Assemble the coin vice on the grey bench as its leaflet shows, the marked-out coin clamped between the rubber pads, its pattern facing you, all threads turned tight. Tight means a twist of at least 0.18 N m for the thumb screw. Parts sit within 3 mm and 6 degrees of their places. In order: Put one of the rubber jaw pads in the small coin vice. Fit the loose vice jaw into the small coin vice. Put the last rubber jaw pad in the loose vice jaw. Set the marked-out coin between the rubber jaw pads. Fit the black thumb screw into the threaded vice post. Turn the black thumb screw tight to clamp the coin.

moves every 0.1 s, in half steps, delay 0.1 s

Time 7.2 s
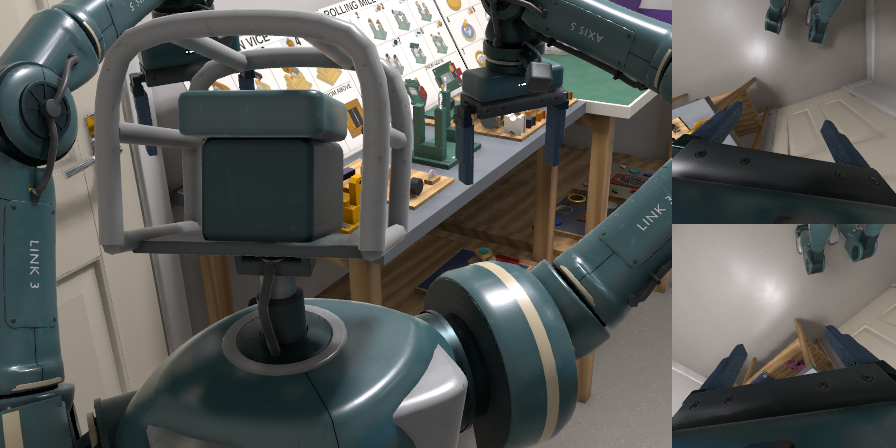C526 R546600485500600500406500465110e592568431 L453584484501600500406501465110e427551417

hold
B500499502
B501496508
B502491516
B502487524
B503483531
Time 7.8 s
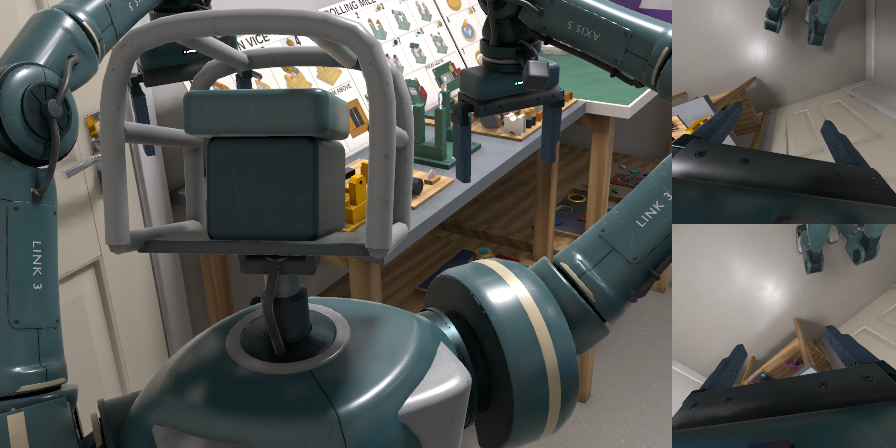C526 R545600488500600500408500462110e593568437 L452584484501600500408501462110e428551416

B504479538
B505476544
B506473550
B507470556
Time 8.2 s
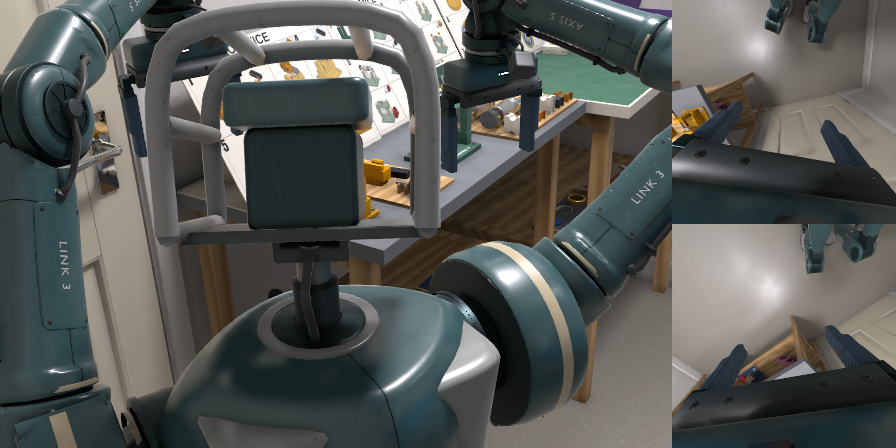C526 R540600500500600500413500451110e594568456 L449584485501600500413501451110e433551415

B507467561
B507466564
B508464567
B509463568
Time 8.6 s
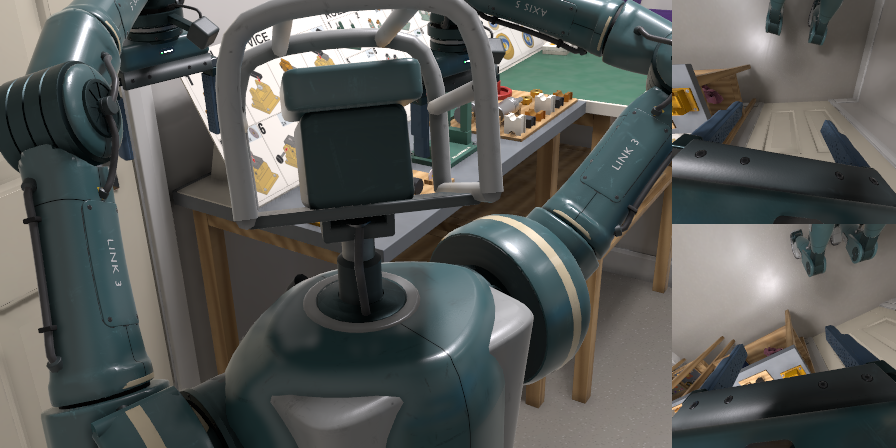C526 R529600517500600500424500436110e590568485 L443584485501600500424501435110e441551413

B509463569
B509463570
B508463569
B508464567
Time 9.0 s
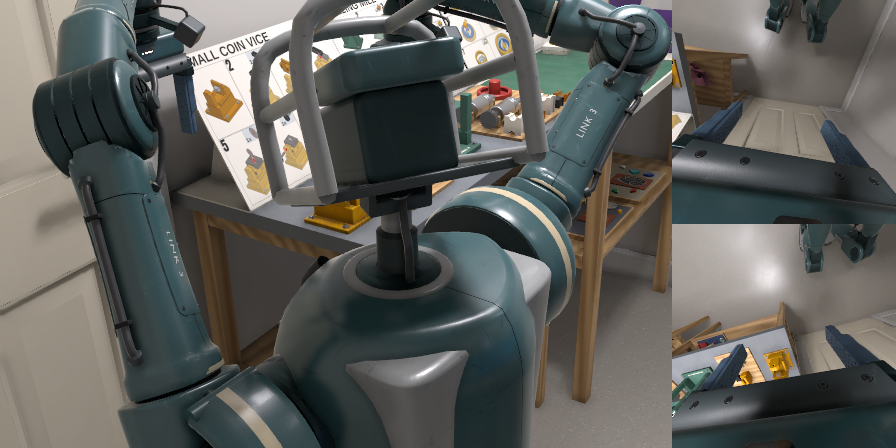C526 R514600533500600500439500421110e581568515 L436584484501600501439501421110e449551413

B508465565
B508467562
B507469557
B506472552
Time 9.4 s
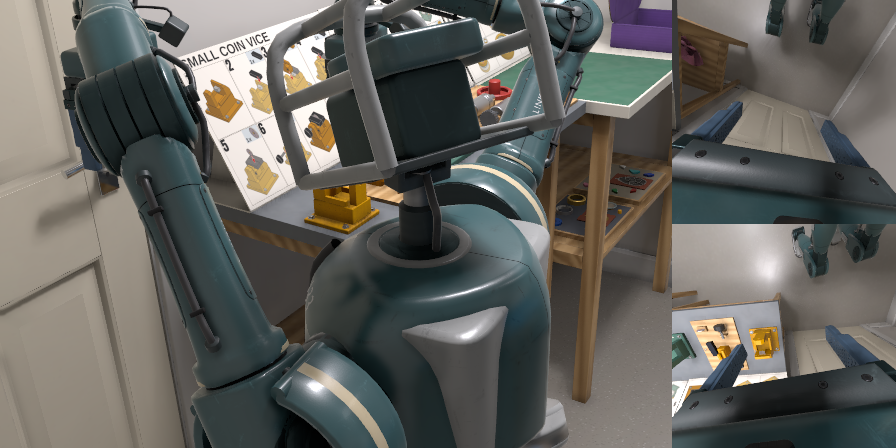C526 R497600545500600500455500411110e567568539 L430584482501600501455501411110e457551415

B505475546
B504479540
B503482533
B503486526
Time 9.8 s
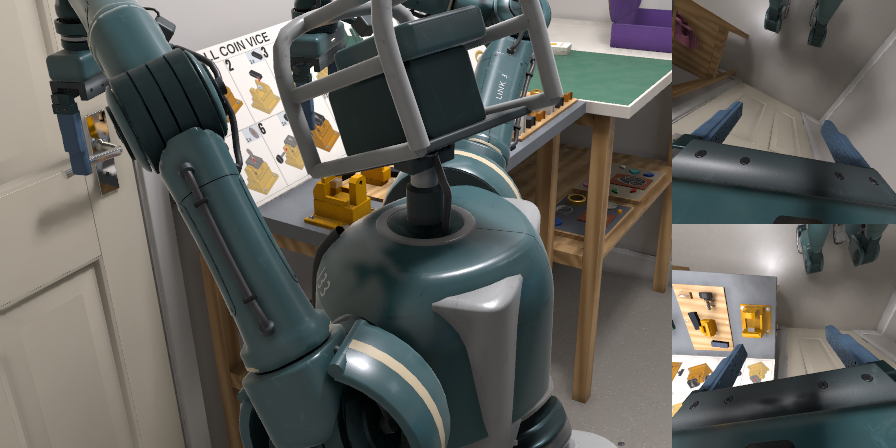C526 R485600551500600500468500405110e555568554 L427584479501600501468501405110e461551416

B502490518
B501495510
B500498504
B497497501
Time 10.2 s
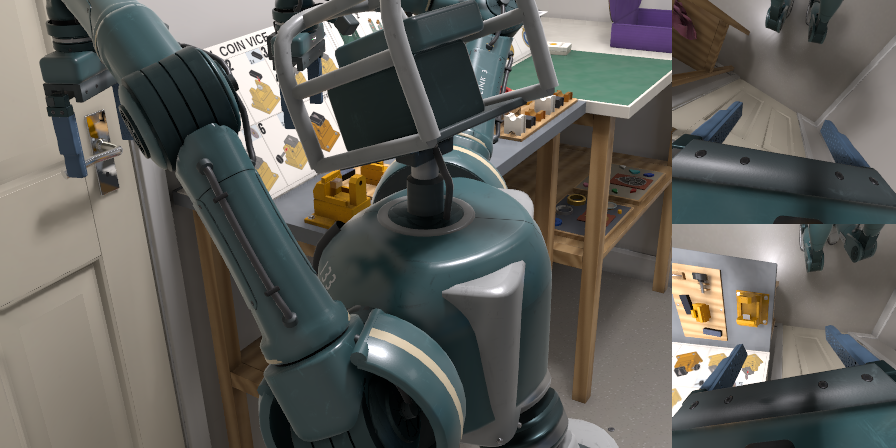C526 R480600553500600500472500404110e551568558 L425584479501600501472501404110e463551417

B494494501
B491490503
B488487504
B484483505
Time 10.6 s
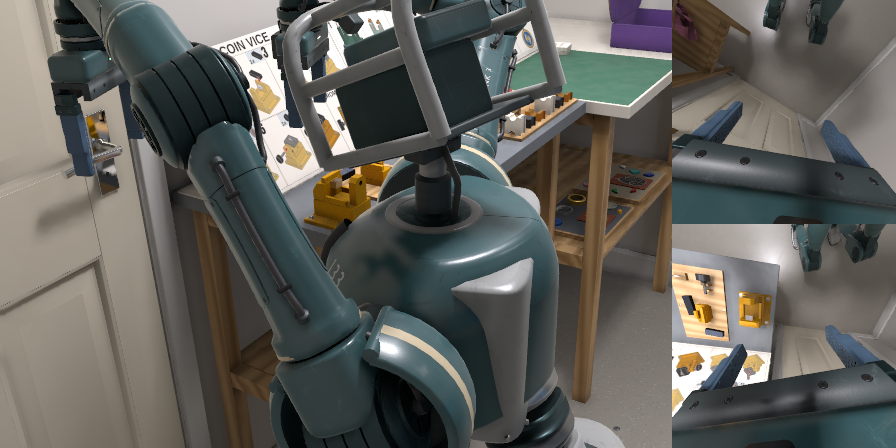C526 R483600555500600500473500404110e555568560 L429584480501600501473501404110e467551419

B481480506
B478477506
B476474507
B474471508
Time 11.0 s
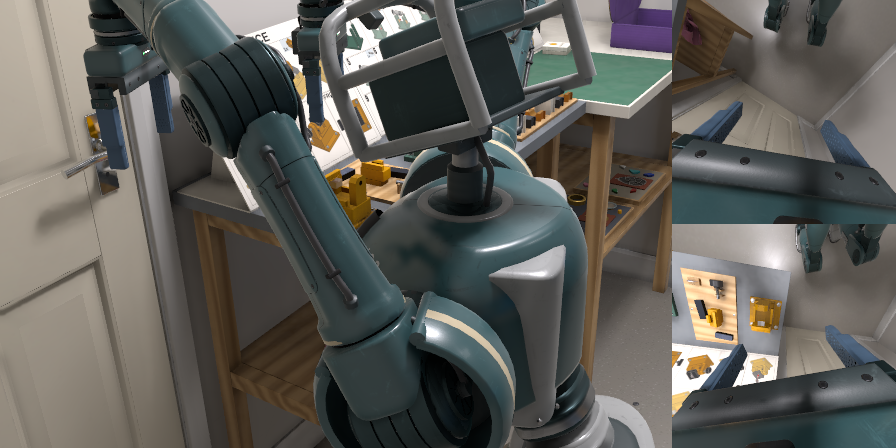C526 R491600560500600500474500403110e564568568 L439584485501600501474501403110e479551425

B472469509
B469467509
B467465510
B466464511
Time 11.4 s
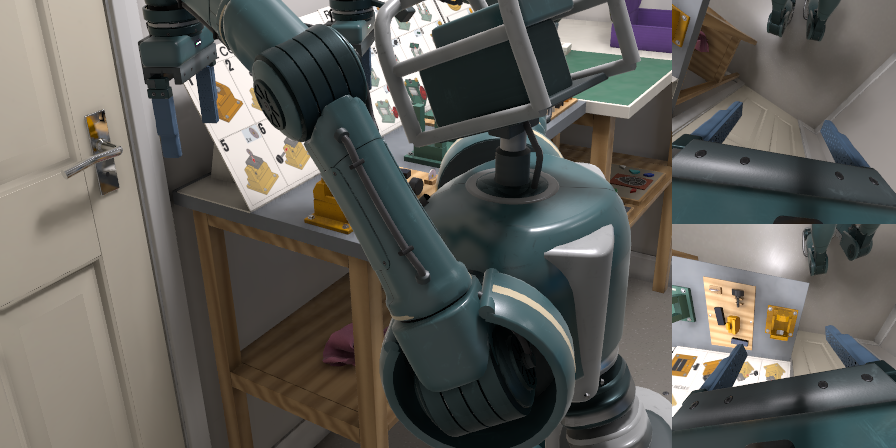C526 R504600569500600500477500403110e577568579 L454584492501600501477501403110e496551434

B466463511
B465462511
B464461511
B463460511
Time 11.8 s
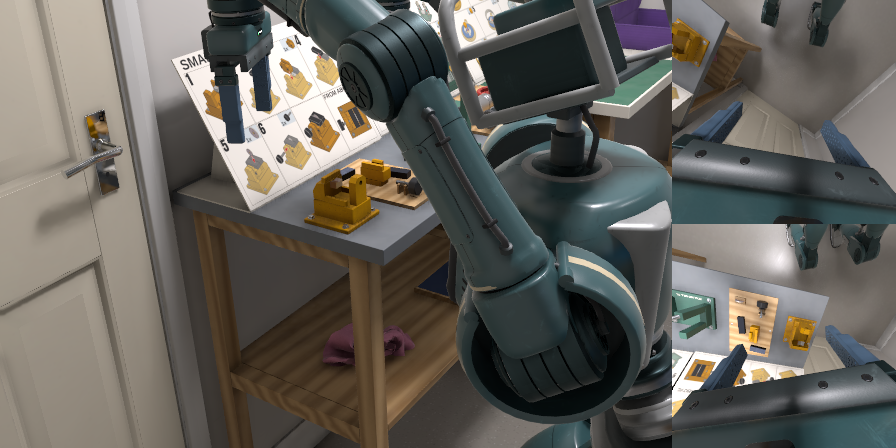C526 R519600580500600500480500402110e592568593 L471584501501600501480501402110e516551445

B463460511
B464461511
B465462511
B466463510
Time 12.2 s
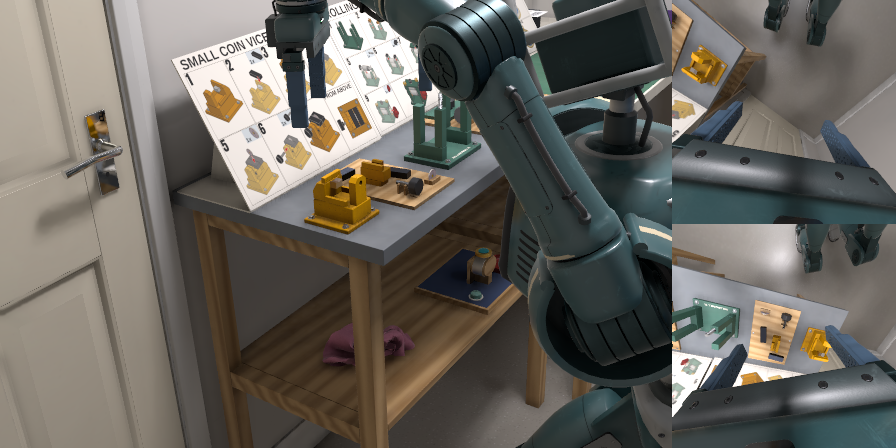C526 R535600593500600500484500401110e607568607 L489584512500600501484501401110e536551457

B467465510
B468466510
B470468509
B473471508
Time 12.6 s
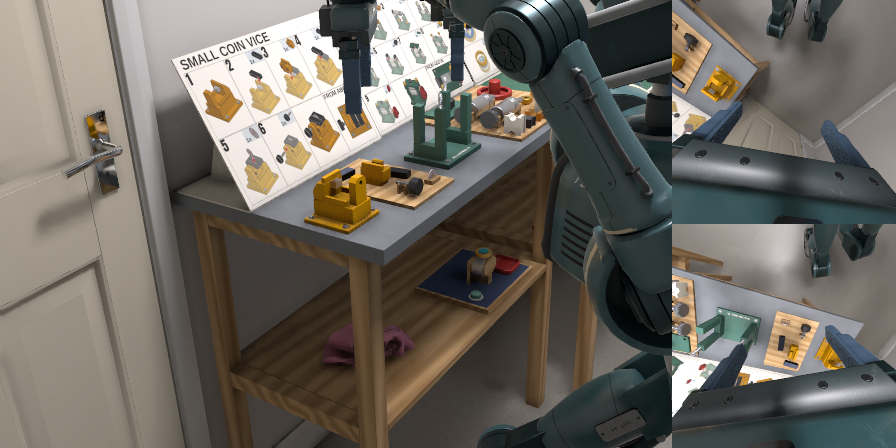C526 R548600604500600500487500401110e619568620 L505584522500600501487501401110e553551468

B475473508
B478476507
B480479506
B483482505
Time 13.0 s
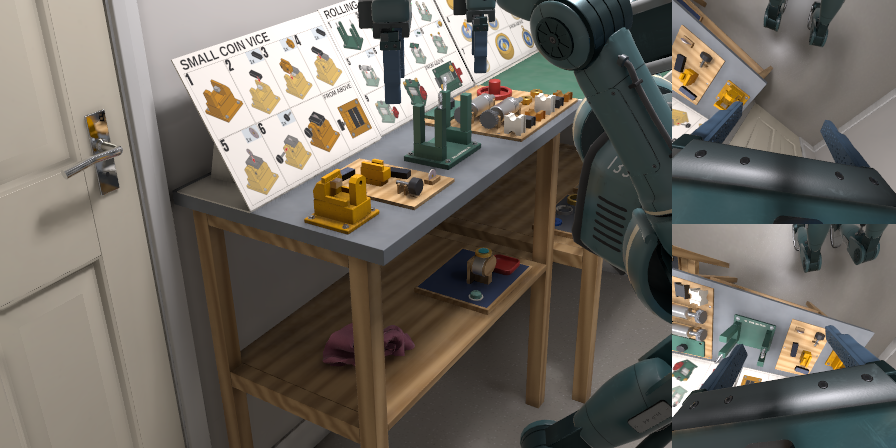C526 R558600612500600500489500401110e628568630 L517584530500600501489501401110e565551476

B486485504
B489488503
B492492502
B496496501
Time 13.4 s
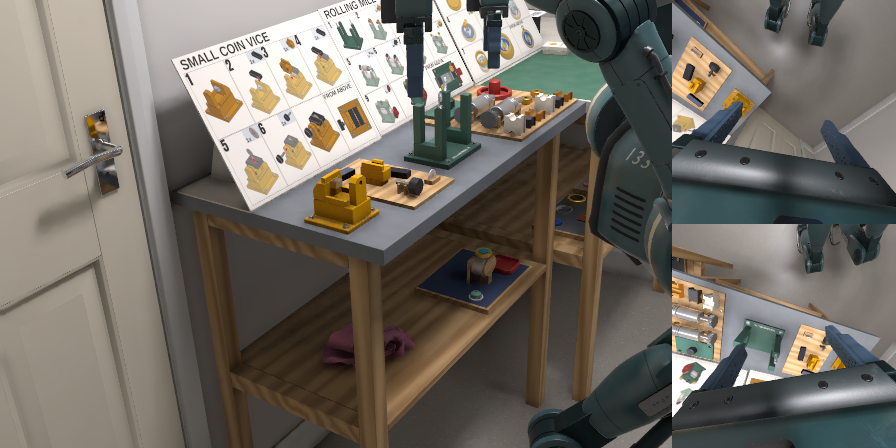C526 R563600617500600500490500401110e632568634 L523584534500600501490501401110e571551480

hold
hold
hold
hold
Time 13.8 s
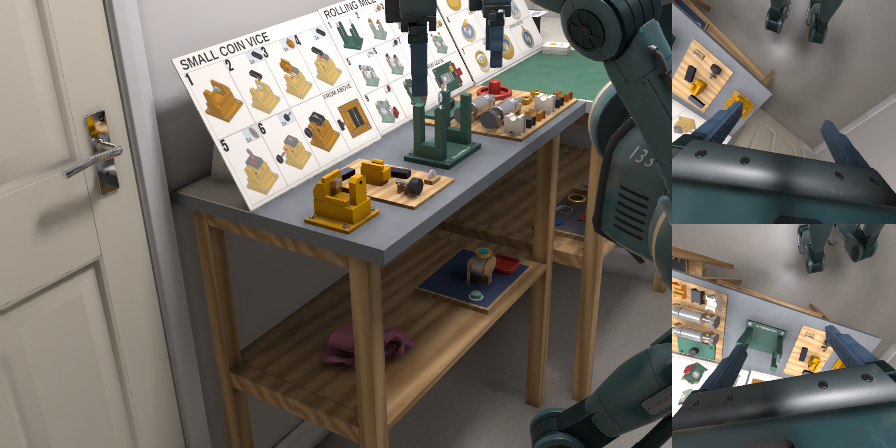C526 R563600617500600500490500401110e633568635 L523584534500600501490501401110e571551480

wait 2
R502500502498504500500
R505502507498506502500
R506504509495510503500
R510506512495514503500
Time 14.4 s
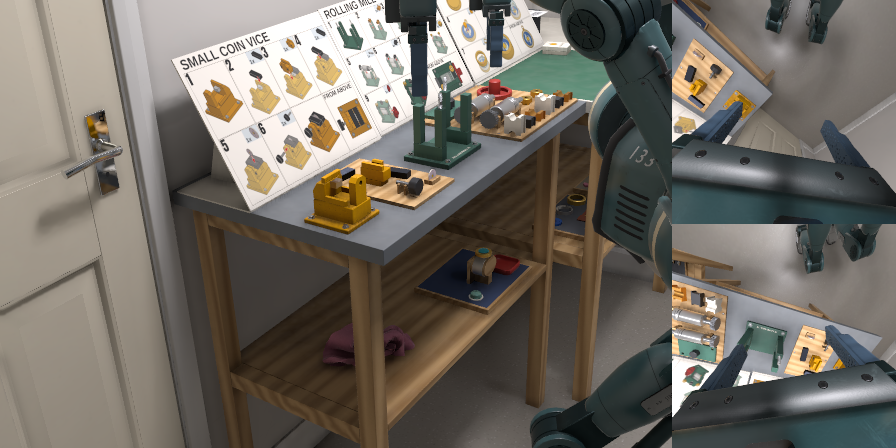C526 R564600618499600499487499401110e634570636 L523584534500600501490501401110e571551480

R512508512493516503500
R511508514491518504500
R513512517489522504500e522524510
R513516517487526504500
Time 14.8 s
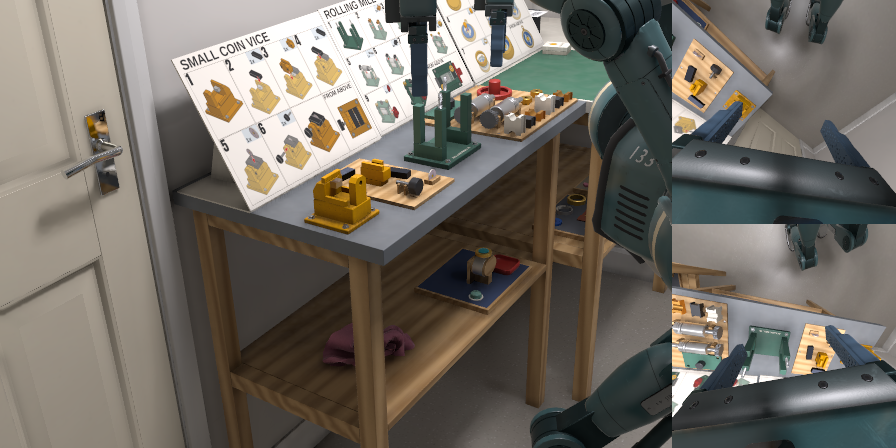C526 R566602621496600493474492404110e638575638 L523584534500600501490501401110e571551480

R513518515485526503500
R511520514484526501500
R509522514482528500500e517546520
R508526510482530500500e514552521
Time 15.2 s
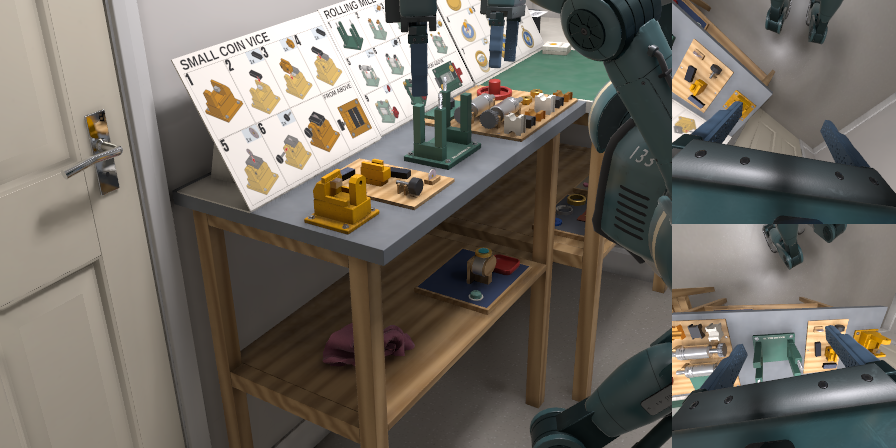C526 R569606624492598482456481412110e643583642 L523584534500600501490501401110e571551480

R505528505480528500500e510556522
R500530500478526498500e504554521
R497530495478526496500e498556520
R492530490479526494500e490556520
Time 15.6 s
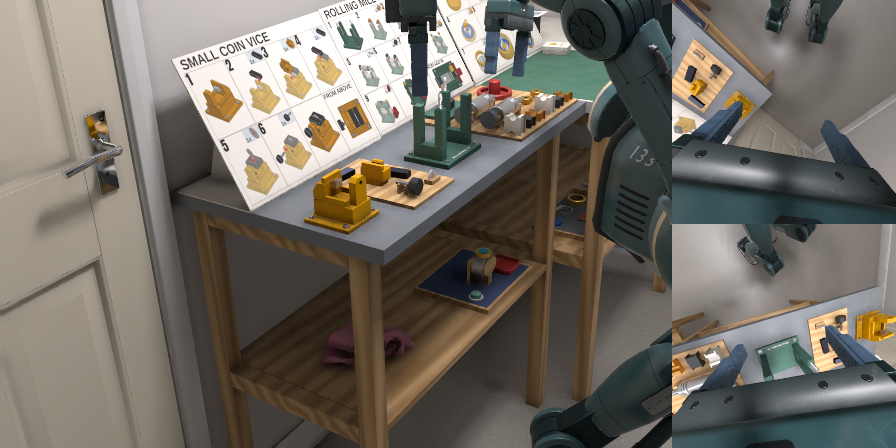C526 R569612625487594469439468428110e644595646 L523584534500600501490501401110e571551480

R489528484477524491500e484556519
R484528477477520491500e476552518
R481526470480518490500e466552518
R478520465484516487500e460544517
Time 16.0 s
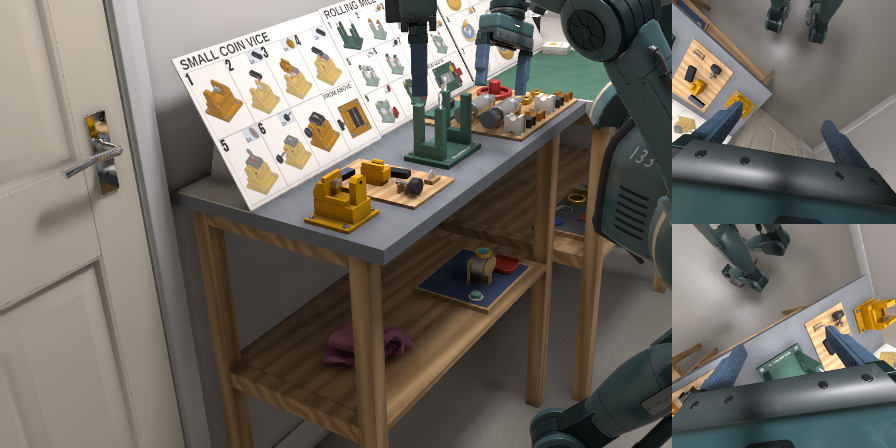C526 R567618621486589456425462446110e639607651 L523584534500600501490501401110e571551480

R477516461487514485500e456538516
R476514457489514486500e453530513
R476510455491512484500e449520510
R477506453495510483500e446512508
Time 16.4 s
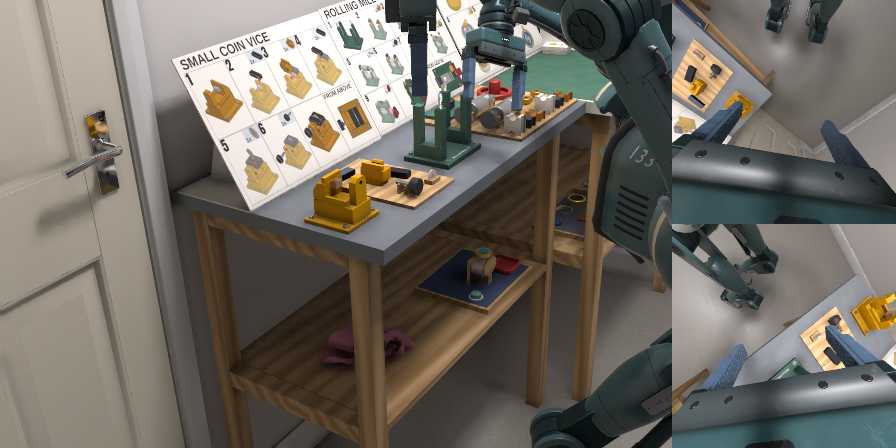C526 R562622612491586449416466458110e629614653 L523584534500600501490501401110e571551480

R479502451499510484500e444504505
R481498449503512484500e445498501
R485496452507512485500e449486500 Le500496498
R486496455509512483500e452478495
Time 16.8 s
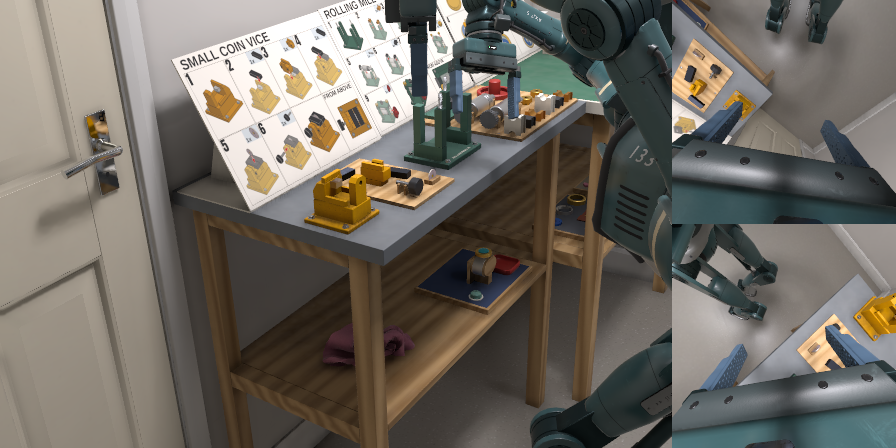C526 R557622601497586450409477465110e617614654 L523584534500600501490501401110e571550480

R488494455513516484500e451466492
R492490458517518485500e455458491
R494492466519518487500e463460491
R497494473520518490500e473458491
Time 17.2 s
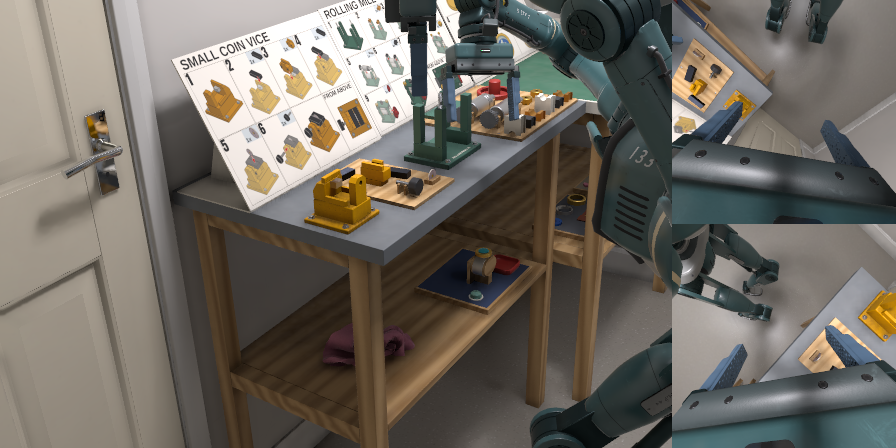C526 R555621592502591460404490474110e608606652 L523584534500600501490501401110e571551480

R498494477520518492500e478454488
R500494482520520494500e484454487
R500494488520522494500e489454486
R502494492519522496500e492458486
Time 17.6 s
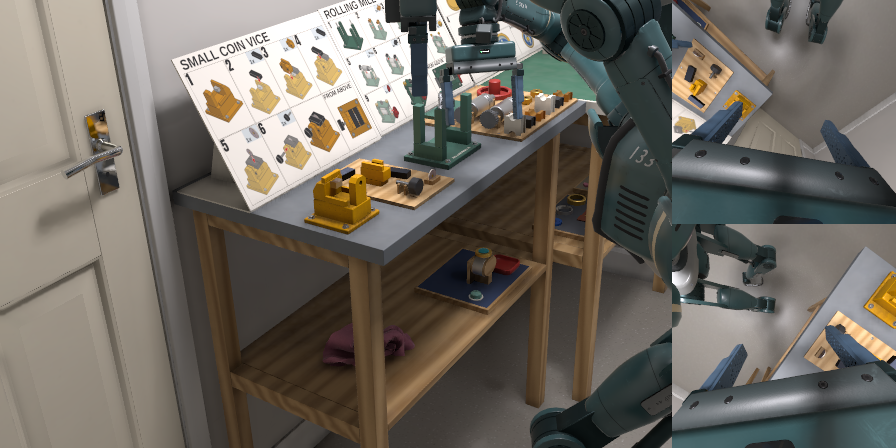C526 R555620588503596474401499488110e604596649 L523584534500600501490501401110e571551480

R503494494519520498500e497458485
R502494498516520499500e503462486
R502494500516520501500e505464487
R502496502514518501500
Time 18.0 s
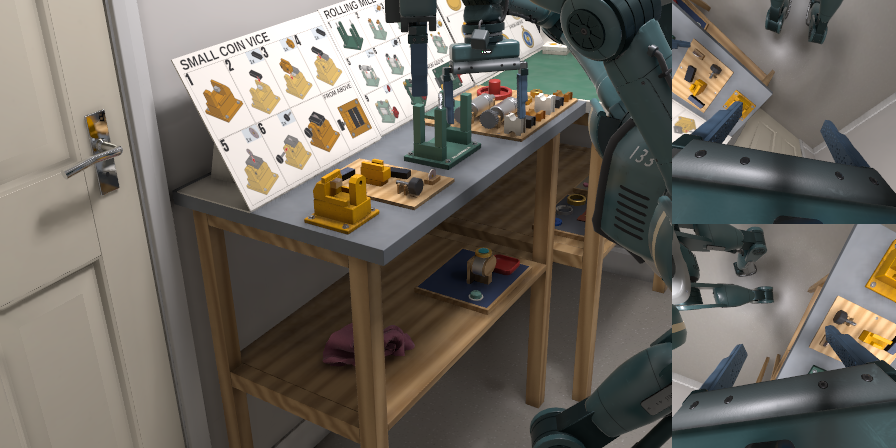C526 R555618587501599487400502504110e604587646 L523584534500600501490501400110e571551480

R502496502512516500500e506472489
R501496504510516500500
R502494502510514502500e508476489
R502496502508510502500
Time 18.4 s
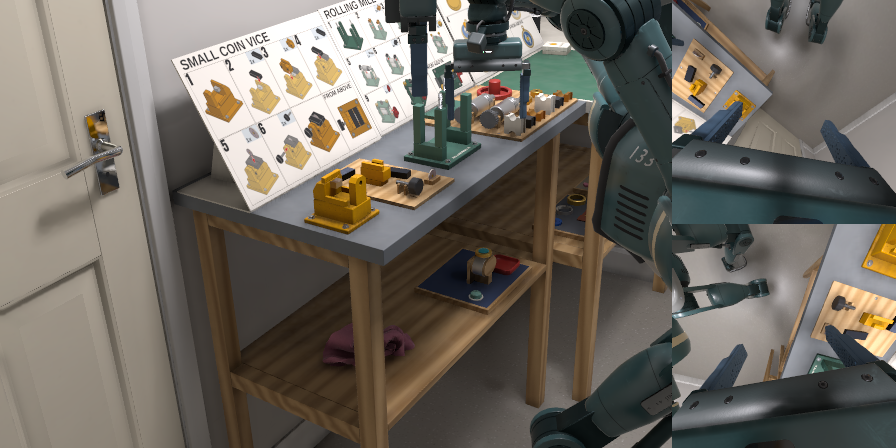C526 R556617588500600496401500516110e605582644 L523584534500600501490501400110e571551480

R502498502504506501500
R502500502502504500500
hold
hold
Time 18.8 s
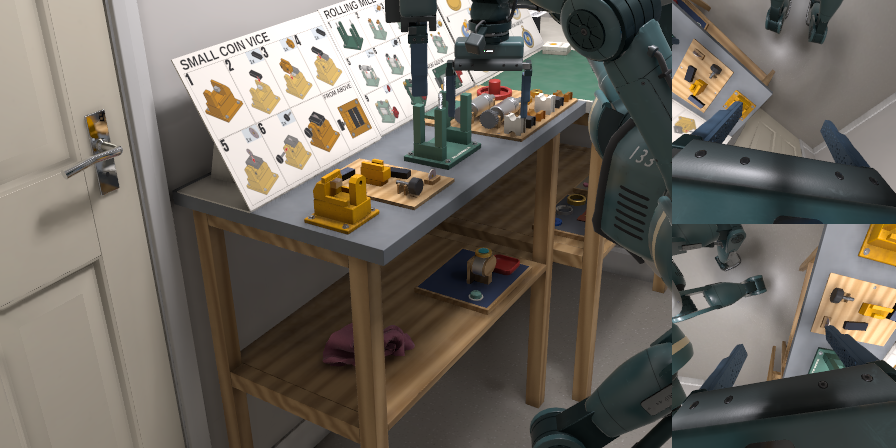C526 R556617588499600499402499521110e605581644 L523584534500600501490501401110e571551480

R488500508500502500460 L499508504509496504460e501492476
R474500517500504500500 L500518508519492508460e502488447
R461500525500508500500e493494497 L498530510531488510460e496490416
R451500531500510498500 L497540514543484508460e485500391
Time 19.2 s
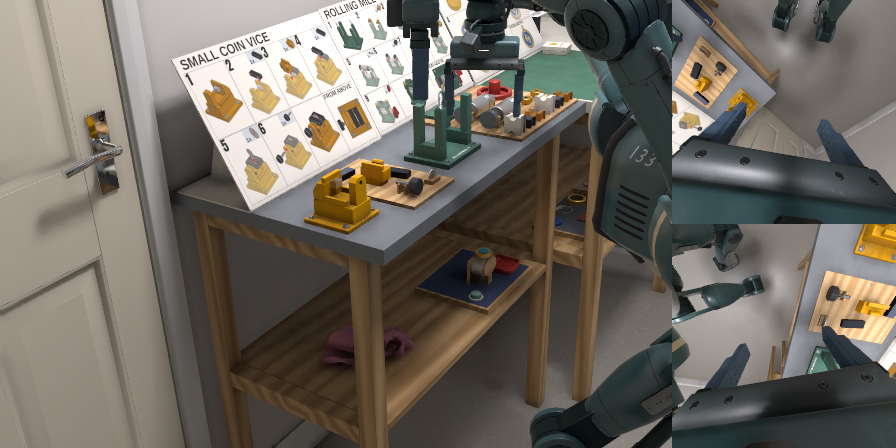C526 R552617591499600499403499523092e604581643 L523587535497599510494510401090e571549470

R442500538500512500500 L497548516556476503460e468518370
R432504544500514500500 L499552518568470497500e471532366
R425508549500516500500 L500552518574466488500e481540376
R425514551502516500500 L500550518575462480500e486544393
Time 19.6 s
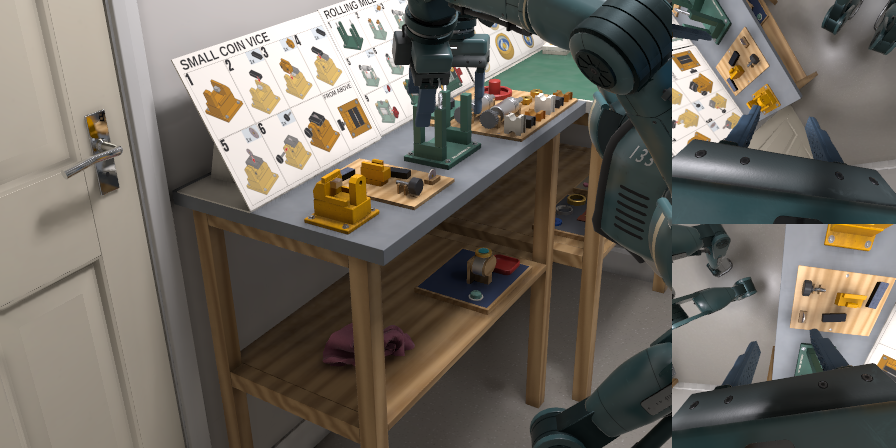C526 R539618600500600499405500533070e599580641 L523597539490586550513551415054e565555443

R427530549502516500500 L499550516575458472500e485548409
R430548545500514500500 L497550514574456465500e482552427
R439560539500512502500 L496548511571454461500
R451564533502510502500 L494546509567452458500
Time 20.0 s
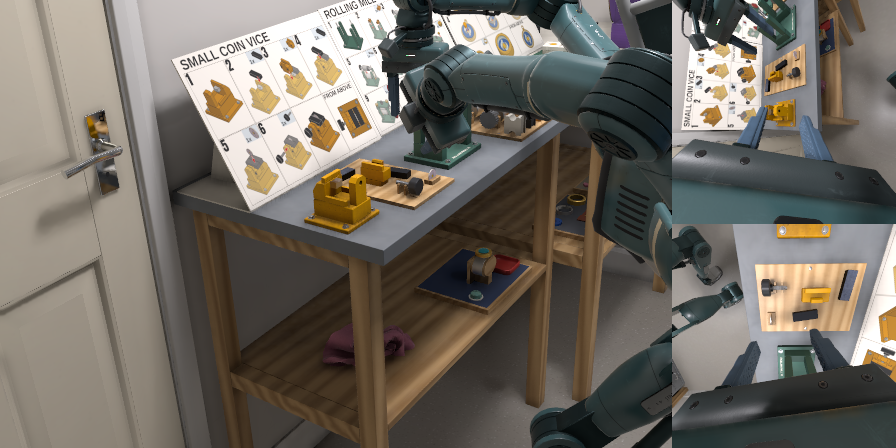C526 R524625610500600499410500543070e592582640 L523608542483551585549579462046e561566427

R463560523502508502500e475530505 L495546507564450455500
R473554515500506500500e480532506 L491550504560450455500e441578491
R486546509 L489552502557450456500e431594501
R495534503 L488552498553450457500e431596519
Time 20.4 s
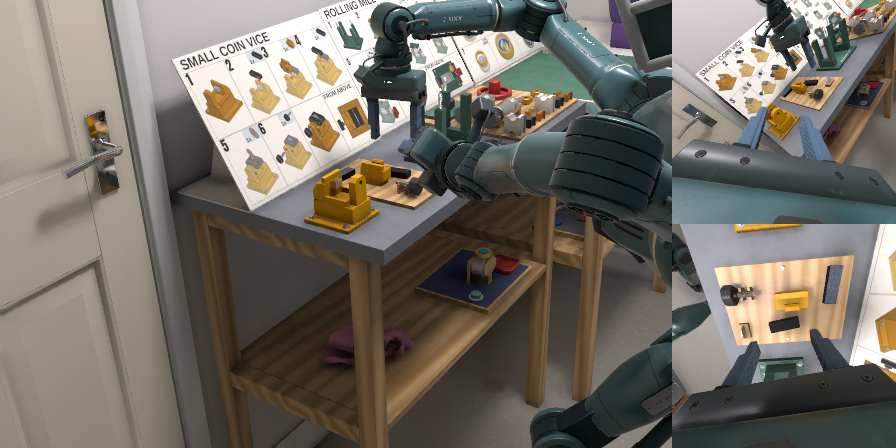C526 R516638615500600500412500548070e587588641 L521619543461519590577561520046e550582425

R500518500 L488550498550452461500e434596538
L489552496548452462500e438596555
L491548494543456470500
L493540495535462476500
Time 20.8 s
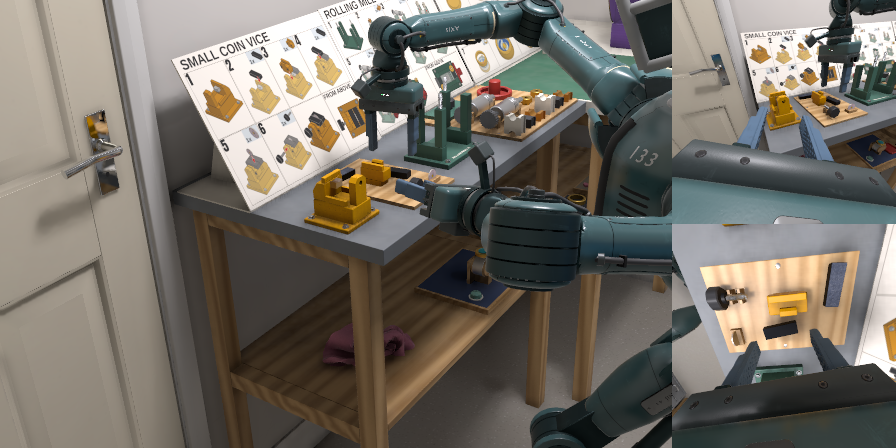C526 R516641615500600500412500548070e587588641 L519630542434504575574522564046e537602435

L493530497525470485500
L494520497518478489500
L498510498511488496500
hold
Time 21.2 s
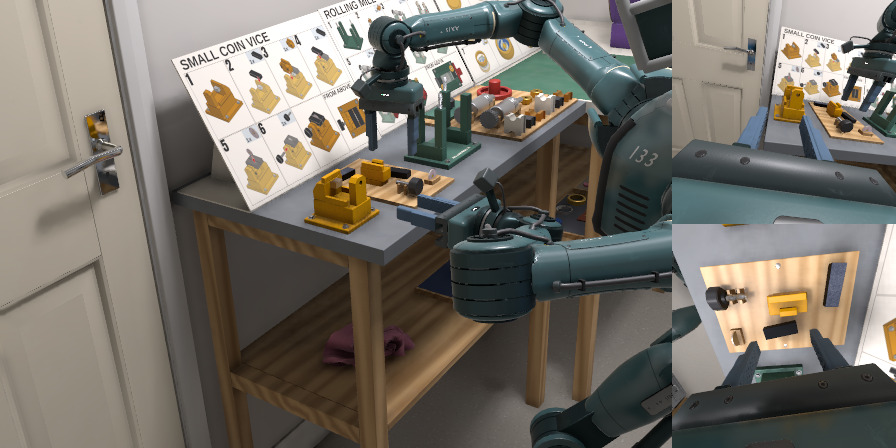C526 R516641615499600500412500548070e587588641 L518636541421500561561501579046e533613443

L500500500500500500500
L498500500
hold
R500504500
